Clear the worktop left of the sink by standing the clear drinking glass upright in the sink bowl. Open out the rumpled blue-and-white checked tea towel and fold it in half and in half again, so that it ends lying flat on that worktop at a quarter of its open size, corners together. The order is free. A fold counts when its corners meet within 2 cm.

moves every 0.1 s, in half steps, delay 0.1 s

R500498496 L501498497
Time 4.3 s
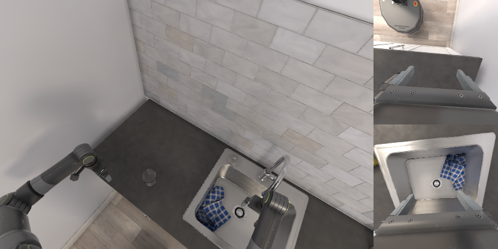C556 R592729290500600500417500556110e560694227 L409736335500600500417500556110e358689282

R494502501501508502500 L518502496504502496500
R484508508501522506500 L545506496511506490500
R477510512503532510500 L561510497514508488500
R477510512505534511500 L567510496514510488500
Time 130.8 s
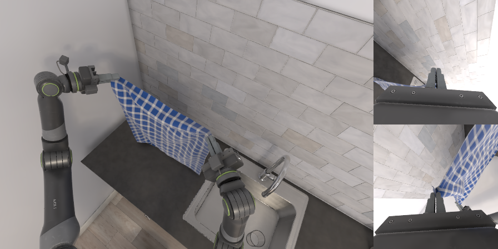C556 R528636329472515595429563469002e551697256 L444627386580530552545412482002e388673323

R458560434480486510500 L457560434478506515500
R460560437479486508500 L459560435480506519500
R468550449482488509500 L467550447482506518500
R479540461487492506500 L476538461483504515500
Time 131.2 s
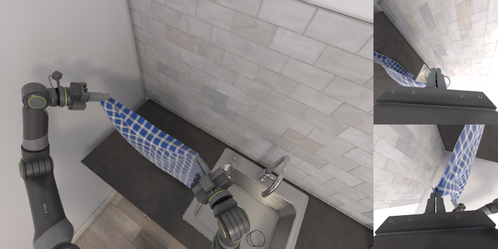C556 R519649316461527588428552453002e550706255 L435641373577547542554416495002e371675315

R482534469488492504500 L481534467484504512500
R482532469489492505500 L481532467486504512500
R479530466491494504500 L477530467486504512500
R479530466491494504500 L476530465486506512500
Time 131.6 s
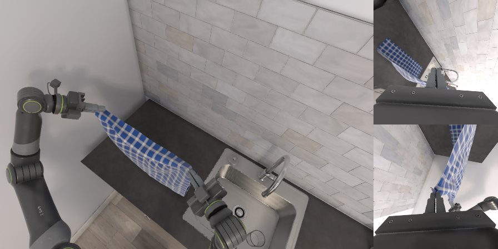C556 R514658309455533583429544445002e548711253 L430649366573559533562422503002e365674310

R479530466491494504500 L478530464486506512500
R480534463491494504500 L477534462485504514500
R473546453490492507500 L470548452481504516500
R469556446489490510500 L465556446479506517500
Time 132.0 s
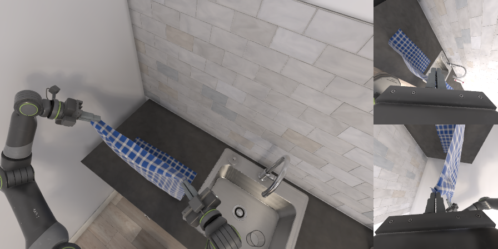C556 R509665301450536579430538439002e544717252 L425657358568569523569429509002e360673305

R477534462 L475534459486504512500
R492510484 L490508480496502504500
hold
R505500502
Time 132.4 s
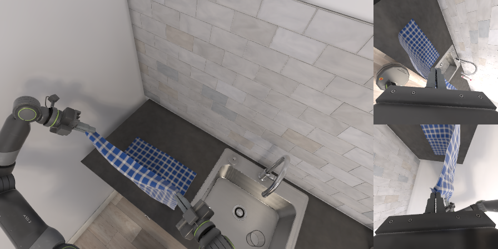C556 R504673294446538575432532434002e539725250 L420664351563577514575436514002e352666296

hold
hold
L496498491
R498496496 L495500494
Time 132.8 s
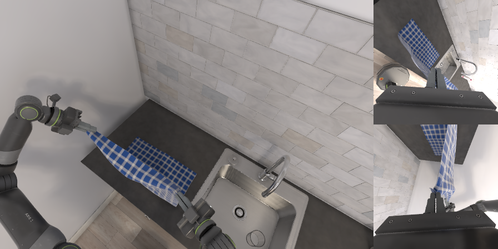C556 R505673295446538575432532434002e539725250 L421664352563577514575436514002e353667296

hold
hold
hold
hold
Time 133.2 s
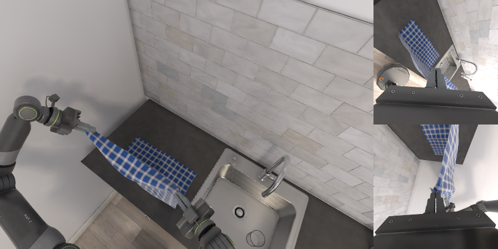C556 R504673295446538575432532434002e539725251 L420665352563577514575436514002e352666296

hold
hold
hold
L499500494
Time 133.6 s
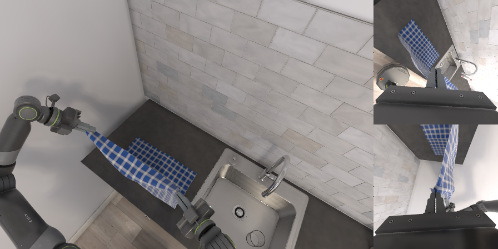C556 R504673295446538575432532434002e539725251 L420664352563577514575436514002e352666296

hold
hold
hold
hold
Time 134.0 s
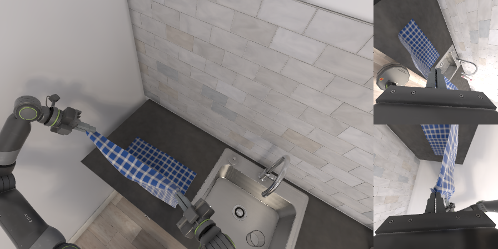C556 R504673295446538575432532434002e539725251 L420665352563577514575436514002e352666296

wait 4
R494516492495494507500 L493516490495500503500
R488534490489490514500 L485534487490502507500
R487540491488488517500 L482538486490502507500e488442457
R487536491489488514500 L488528490494502505500e493442459
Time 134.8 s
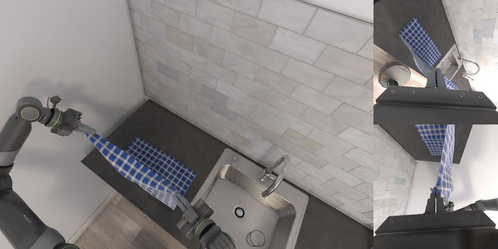C556 R503677294441538571433525430002e538728249 L419668351561579510577438516002e351664294

R493520490494492510500 L495512489e499480489
L498502492
hold
hold
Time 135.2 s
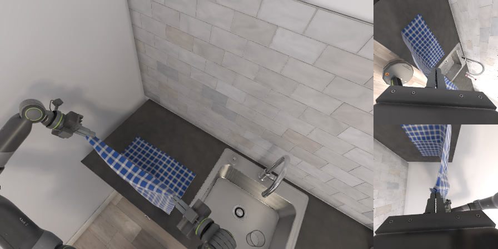C556 R501682293434537565435516425002e536734246 L418672351559580507578440517002e350656288

hold
hold
hold
L498500492
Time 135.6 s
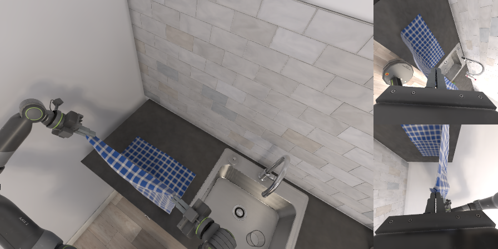C556 R501682293434537565435516425002e536734246 L418672351559580507578440517002e350656288

hold
hold
hold
hold
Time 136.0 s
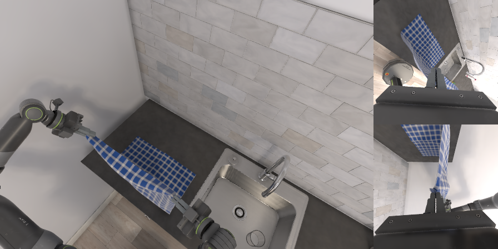C556 R501682294434537565435516425002e536734246 L418672351559580507578440517002e350656288

hold
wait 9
R490534494488492508500 L485536487490500512500e503562534
R479568490479484517500 L474572484482502522500e509590554
R476580492476480519500 L471586487479502526500
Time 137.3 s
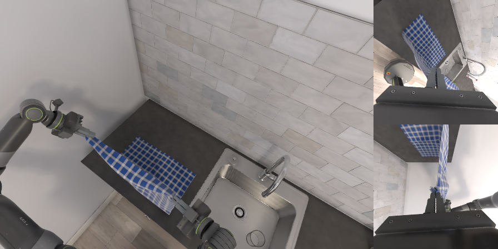C556 R501685293432538562437512423002e534736245 L416675350557582505580444519002e350661291

R478576491476480519500 L471582487482500527500
R484560490481484516500 L478564486488500521500
R492542493486488512500 L486546489492500515500
R494536496487490511500 L489538492493500512500
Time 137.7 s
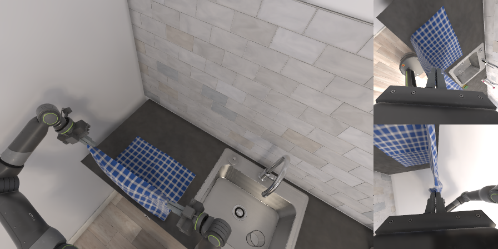C556 R496702292419537545448490415002e525746237 L411692349541591493589461524002e351672296

R494540501487490509500 L490542498492500511500
R502550517482490509500 L499556516497498504500
R510560533478492506500 L508568534505496497500
R518564545480494501500 L517574547512496492500
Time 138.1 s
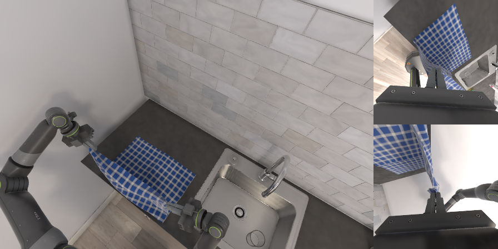C556 R495711294413535534456476413002e523749234 L410703351535593489591468527002e353681300

R520564550486498494500 L522572554514494488500
R523562551491502487500 L525570555516494488500
R523560551493506481500 L526570556519494488500
R526560552496510478500 L526568556519492488500
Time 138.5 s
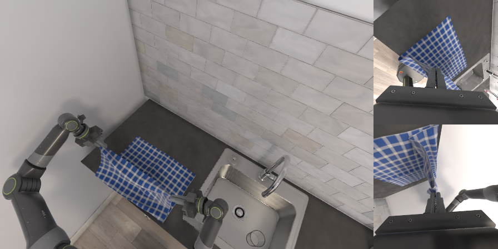C556 R499726306413542527457468416002e526748236 L414720363543590499587459527002e357694303

R526556552499510476500 L527566556519492488500
R527550549501510475500 L528560553517494489500
R527546545502510477500 L532554551513496491500
R528544544502508477500 L534552550514496493500
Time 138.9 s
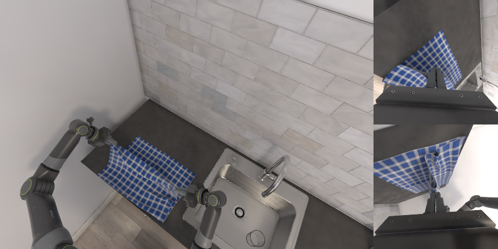C556 R504739318424557532447474419002e526744239 L420735376550585513582448524002e363708305

R531544545501510475500 L536550549514496493500
R532542542501510475500 L533550548514496493500
R530542543503510474500 L533550548514494493500
R530540543503510474500 L534550550513494491500
